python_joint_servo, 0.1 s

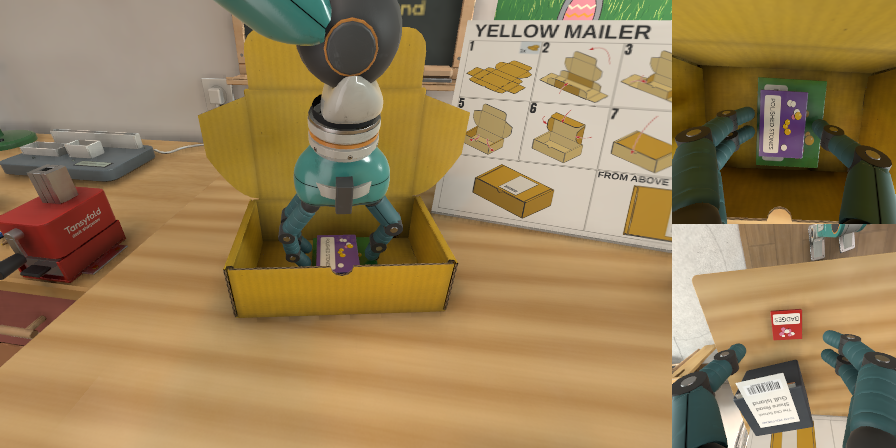R joints 37 109 -46 130 89 -61 -38, 299 -404 103, -1 0 -100, 21 98 0, 85, tips 0 -52 146, 12 50 147, -12 50 147. L joints 108 25 -111 85 -97 54 0, 512 -3 33, 24 2 -97, 4 -100 -1, 64, tips 0 40 145, 12 -40 147, -12 -41 146. Torso joints 460. Base. Head 0 32. Camera 196 0 267, 85 0 -53, 0 -100 0
right.servo_j([0.638, 1.898, -0.801, 2.277, 1.560, -1.060, -0.657])
right.gripper.move(0.085)
right.move_thumb(0.000, -0.052, 0.146)
right.move_index(0.012, 0.050, 0.147)
right.move_middle(-0.012, 0.050, 0.147)
left.servo_j([1.889, 0.440, -1.930, 1.484, -1.693, 0.935, -0.001])
left.gripper.move(0.064)
left.move_thumb(0.000, 0.040, 0.145)
left.move_index(0.012, -0.040, 0.147)
left.move_middle(-0.012, -0.041, 0.146)
torso.move(0.460)
base.move(0.000, 0.000, 0.000)
head.move(0.001, 0.559)

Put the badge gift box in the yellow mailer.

right.gripper.move(0.086)
right.move_index(0.012, 0.051, 0.147)
right.move_middle(-0.012, 0.051, 0.147)
left.servo_j([1.890, 0.441, -1.929, 1.485, -1.692, 0.936, -0.001])
left.gripper.move(0.067)
left.move_thumb(0.000, 0.042, 0.145)
left.move_index(0.012, -0.042, 0.147)
left.move_middle(-0.012, -0.041, 0.147)
